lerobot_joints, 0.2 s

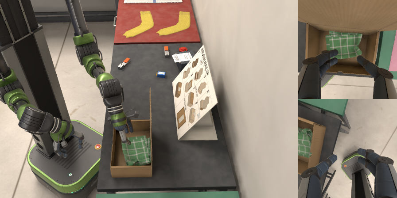R joints 17 -4 117 44 -93 110, 481 -254 152, 17 4 -98, -49 -87 -12, 50, tips 0 -34 146, 12 33 147, -12 32 146. L joints -30 24 82 4 -63 150, 630 -66 151, 22 16 -96, 59 -80 0, 46, tips 0 32 145, 12 -31 147, -12 -31 147. Torso joints 697. Base. Camera 1150 -641 1151, -41 57 -71, 82 57 -1
{"right_j1.pos": 17.5, "right_j2.pos": -3.6, "right_j3.pos": 117.3, "right_j4.pos": 44.1, "right_j5.pos": -92.7, "right_j6.pos": 110.3, "right_grip.pos": 40, "right_thumb_x.pos": 0.0, "right_thumb_y.pos": -34.3, "right_thumb_z.pos": 145.8, "right_index_x.pos": 11.5, "right_index_y.pos": 32.8, "right_index_z.pos": 146.7, "right_middle_x.pos": -11.5, "right_middle_y.pos": 32.5, "right_middle_z.pos": 146.4, "left_j1.pos": -30.2, "left_j2.pos": 24.0, "left_j3.pos": 81.5, "left_j4.pos": 4.1, "left_j5.pos": -62.8, "left_j6.pos": 150.3, "left_grip.pos": 37, "left_thumb_x.pos": 0.0, "left_thumb_y.pos": 32.2, "left_thumb_z.pos": 145.3, "left_index_x.pos": 11.5, "left_index_y.pos": -30.8, "left_index_z.pos": 146.9, "left_middle_x.pos": -11.5, "left_middle_y.pos": -31.2, "left_middle_z.pos": 146.7, "t1.pos": 696.5, "forward.pos": 0.0, "left.pos": 0.0, "turn_left.pos": 0.0}

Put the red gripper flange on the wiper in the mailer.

{"right_j1.pos": 17.5, "right_j2.pos": -3.7, "right_j3.pos": 117.5, "right_j4.pos": 44.1, "right_j5.pos": -92.7, "right_j6.pos": 110.3, "right_grip.pos": 40, "right_thumb_x.pos": 0.0, "right_thumb_y.pos": -34.5, "right_thumb_z.pos": 145.8, "right_index_x.pos": 11.5, "right_index_y.pos": 33.1, "right_index_z.pos": 146.8, "right_middle_x.pos": -11.5, "right_middle_y.pos": 32.8, "right_middle_z.pos": 146.5, "left_j1.pos": -30.2, "left_j2.pos": 16.6, "left_j3.pos": 92.8, "left_j4.pos": -4.3, "left_j5.pos": -66.3, "left_j6.pos": 155.8, "left_grip.pos": 50, "left_thumb_x.pos": 0.0, "left_thumb_y.pos": 45.2, "left_thumb_z.pos": 145.3, "left_index_x.pos": 11.5, "left_index_y.pos": -43.8, "left_index_z.pos": 146.9, "left_middle_x.pos": -11.5, "left_middle_y.pos": -43.2, "left_middle_z.pos": 146.7, "t1.pos": 696.5, "forward.pos": 0.0, "left.pos": 0.0, "turn_left.pos": 0.0}
